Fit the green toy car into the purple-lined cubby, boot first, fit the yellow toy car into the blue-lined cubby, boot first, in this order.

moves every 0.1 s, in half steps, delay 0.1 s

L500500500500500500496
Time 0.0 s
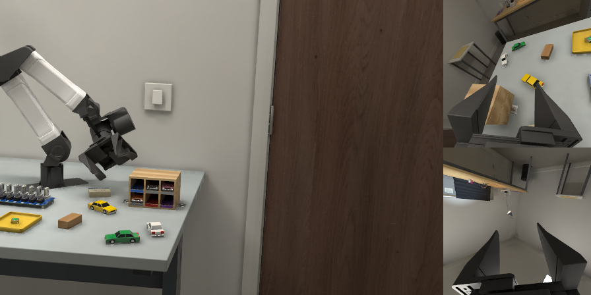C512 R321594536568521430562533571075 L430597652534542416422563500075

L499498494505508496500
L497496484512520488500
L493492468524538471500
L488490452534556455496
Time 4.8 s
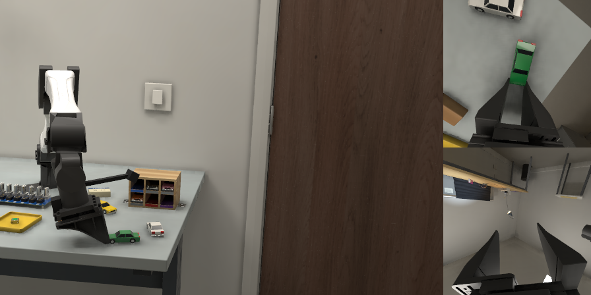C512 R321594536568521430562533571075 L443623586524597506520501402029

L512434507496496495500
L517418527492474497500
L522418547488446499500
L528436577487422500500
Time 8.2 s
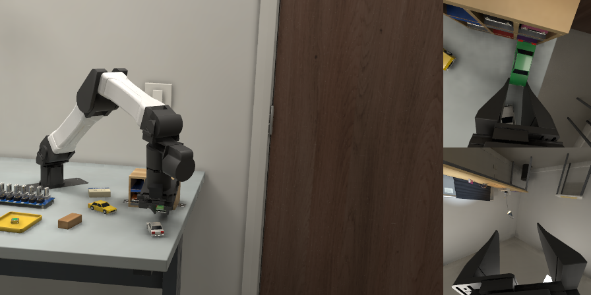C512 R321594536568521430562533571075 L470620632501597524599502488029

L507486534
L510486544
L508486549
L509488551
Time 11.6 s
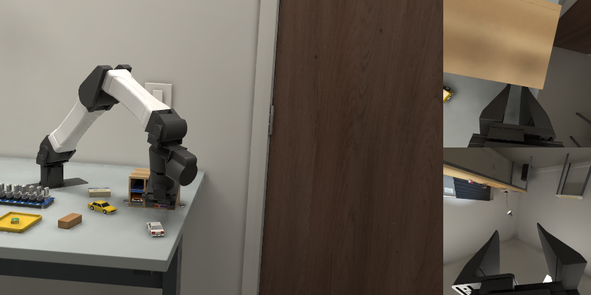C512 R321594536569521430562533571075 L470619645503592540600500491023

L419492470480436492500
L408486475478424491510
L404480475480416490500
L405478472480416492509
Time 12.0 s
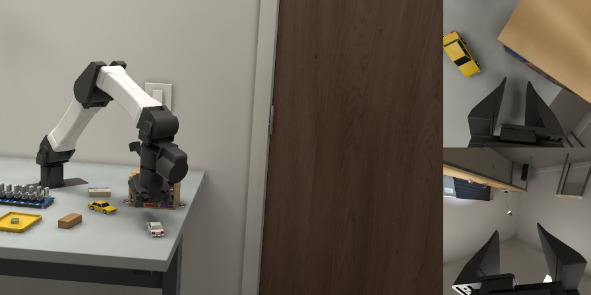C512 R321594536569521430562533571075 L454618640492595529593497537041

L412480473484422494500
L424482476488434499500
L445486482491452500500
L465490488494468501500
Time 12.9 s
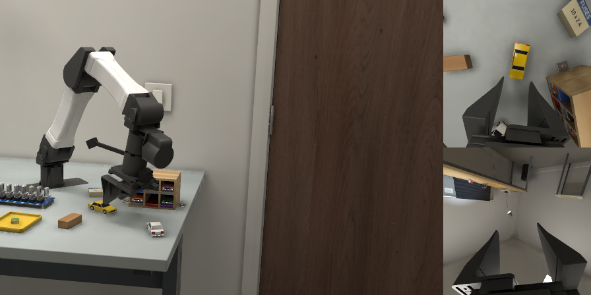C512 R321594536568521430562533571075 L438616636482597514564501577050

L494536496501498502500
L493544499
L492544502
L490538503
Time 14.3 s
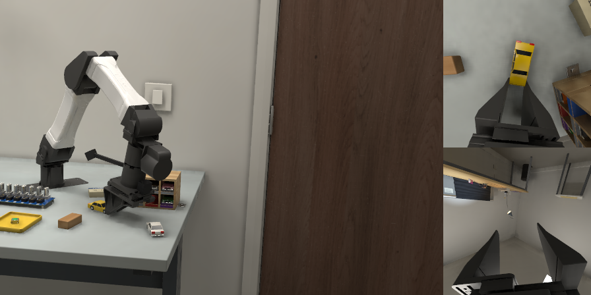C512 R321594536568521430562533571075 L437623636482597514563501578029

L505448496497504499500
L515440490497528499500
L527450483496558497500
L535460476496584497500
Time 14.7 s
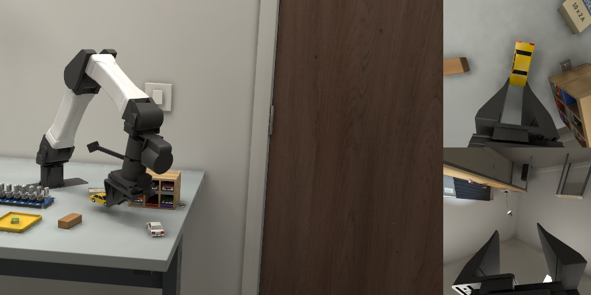C512 R321594536568521430562533571075 L440616635484597516574501567029

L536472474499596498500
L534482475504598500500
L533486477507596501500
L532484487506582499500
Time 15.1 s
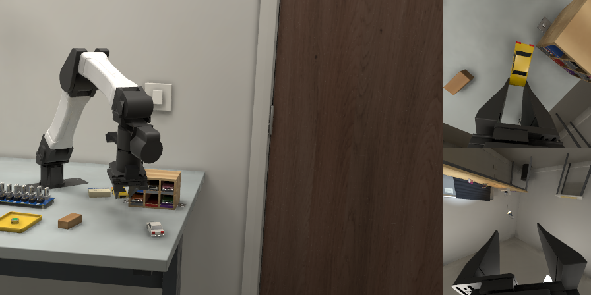C512 R321594536568521430562533571075 L447611630497598521599500512029

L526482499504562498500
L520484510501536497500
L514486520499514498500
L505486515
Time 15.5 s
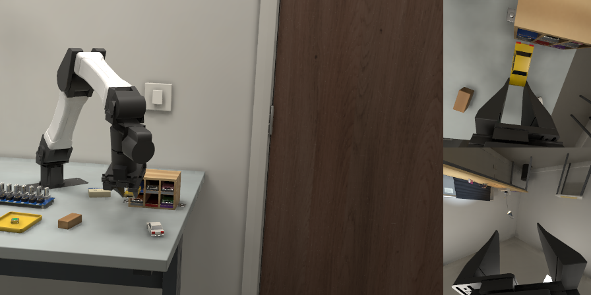C512 R321594536568521430562533571075 L450610631503597523599501484029

L505486511498500496500
hold
L505490506
hold
L504490509
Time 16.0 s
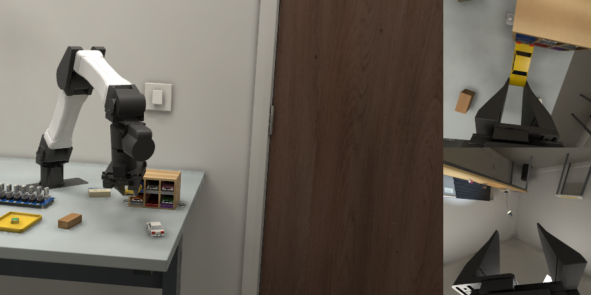C512 R321594536568521430562533571075 L450610632503597523599501484029

L506488513
L506488517
L507490519
L506490522
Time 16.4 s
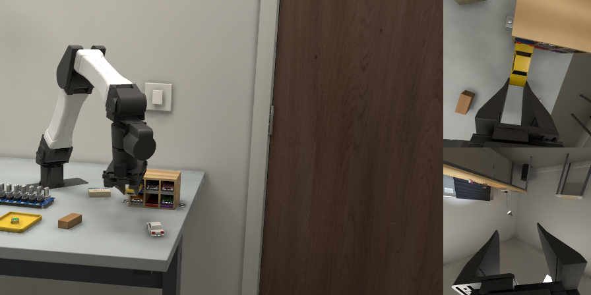C512 R321594536568521430562533571075 L451610634503597523599501484029

L508492525
L507492534
L507492543
L507492548
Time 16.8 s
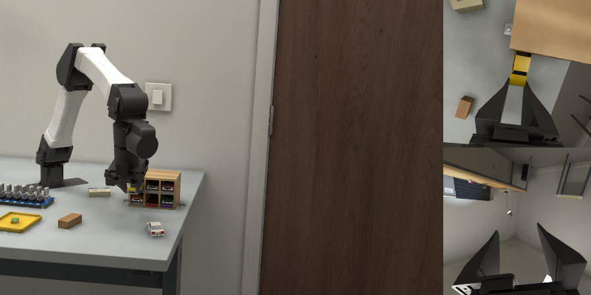C512 R321594536568521430562533571075 L451610639503597523599501484029

L508492549
L507494548
L506494544
L506494535
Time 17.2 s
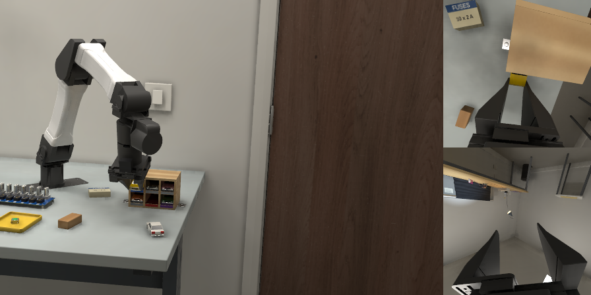C512 R321594536568521430562533571075 L452610647503597523599501484029

L507494523
hold
hold
L503492507
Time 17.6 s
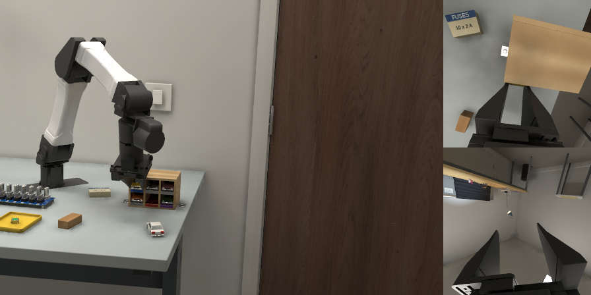C512 R321594536568521430562533571075 L452610649503597523599501484029

hold
L503492507501500497510
L503494505
L503494501504500498500
L499502485514500498500
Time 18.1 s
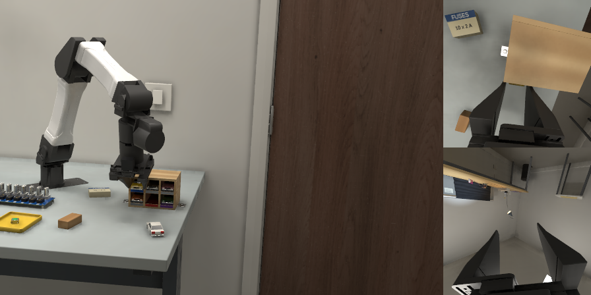C512 R321594536568521430562533571075 L452610649503597523599501484039

L499508470528498498500
L496514460532500498500
L497510466530500497476
L496504482519500498500
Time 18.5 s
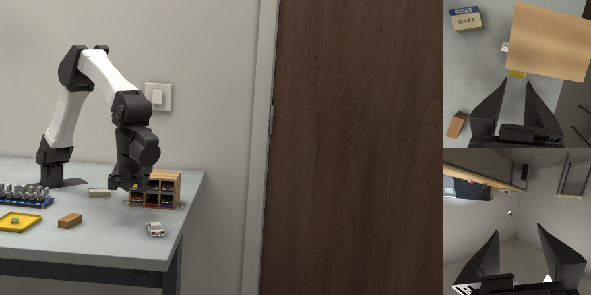C512 R321594536568521430562533571075 L451612643504592538599502485026

L499500494
L502496508502500499500
L507492519
L506490526
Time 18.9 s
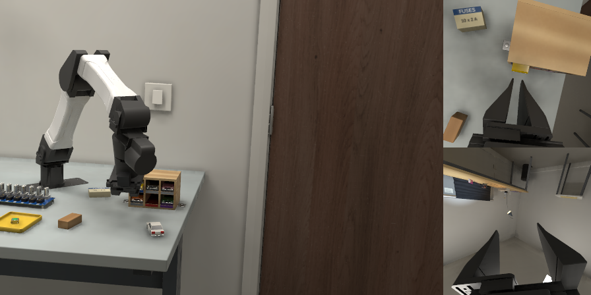C512 R321594536568521430562533571075 L452611643504591541599502485015

L506488531
L505486529
L507488528
L508490525498500496500
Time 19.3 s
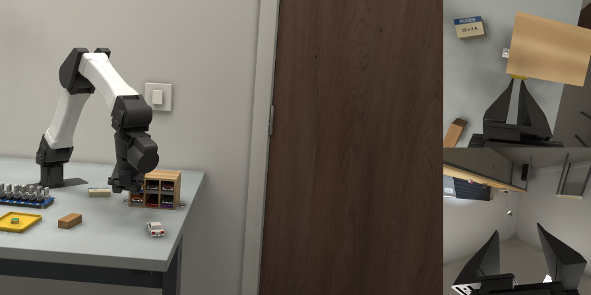C512 R321594536568521430562533571075 L452611648504591542599503486015

L505492520
L504494513
hold
L504494505
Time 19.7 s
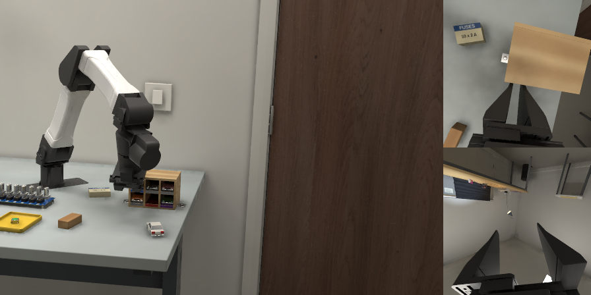C512 R321594536568521430562533571075 L452611650504591542599503486015

hold
L504494500
L499496480499500498500
L494498456500500500523
L495494438497502499500
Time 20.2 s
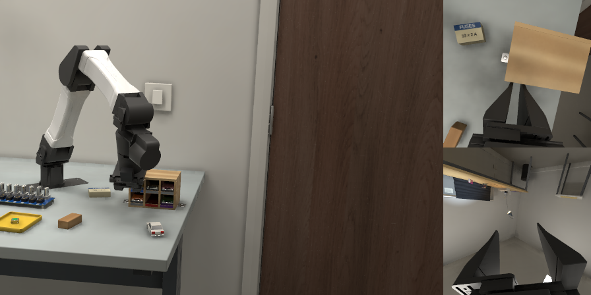C512 R321594536568521430562533571075 L452610647504591541599502486028

L495492434496504497537
L493486435493504495500
L493484435489504492515
L494484445488504493500
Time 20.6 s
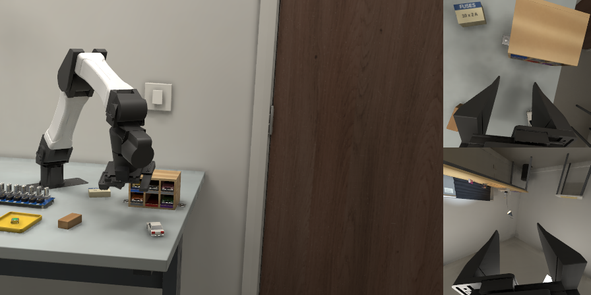C512 R321594536568521430562533571075 L451607636509593537599497483074

L493488461491504495500
L494496478
hold
hold
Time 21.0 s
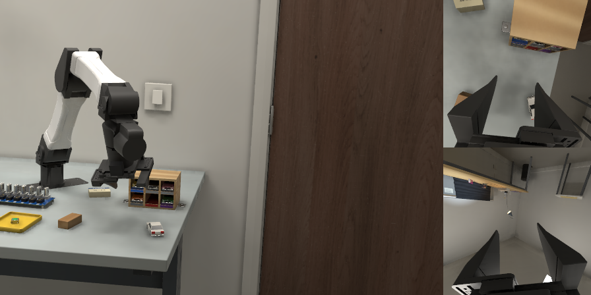C512 R321594536568521430562533571075 L451605631512594533598494481074

hold
hold
hold
hold
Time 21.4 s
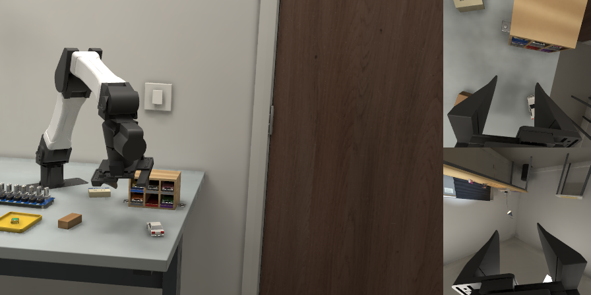C512 R321594536568521430562533571075 L451605631512594533598494481074

hold
hold
hold
hold
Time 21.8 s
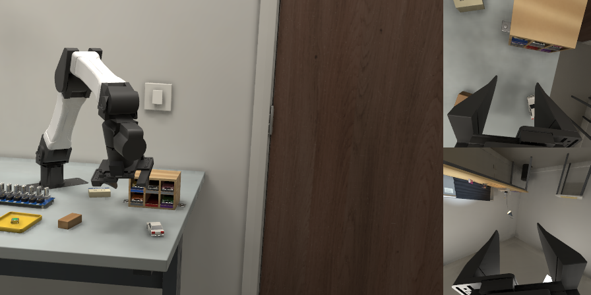C512 R321594536568521430562533571075 L451605631512594533598494481074

done
